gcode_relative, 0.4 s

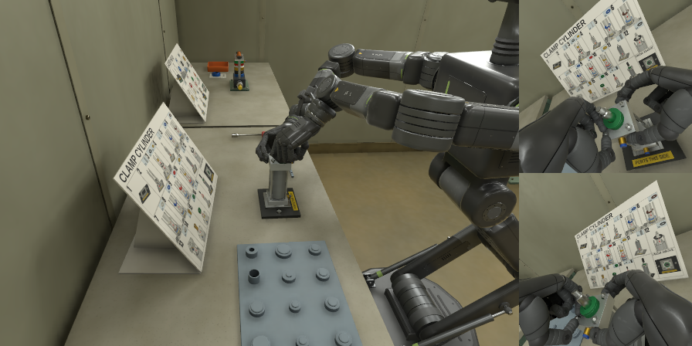R 544 -54 147, 0 94 -34, 100 0 0, 52, tips 15 13 124, 22 79 125, 6 79 125, -10 43 56, -22 42 51. L 522 -8 150, 0 0 -100, -98 -22 0, 0, tips 18 -37 106, 19 -58 107, 7 -43 69, -9 -40 61, -21 -40 55. Base. Camera 682 778 614, -9 -85 -53, -100 9 2

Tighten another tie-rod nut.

T1 G91 G1 X0.0 Y-0.7 Z-0.1 A0.0 B0.0 C0.0 S36.8
T2 G91 G1 X-1.0 Y-2.0 Z0.8 A0.0 B0.2 C43.7 S1.2
T2 M100 (thumb) 0.3 1.1 0.2
T2 M100 (index) -0.2 -0.9 0.0
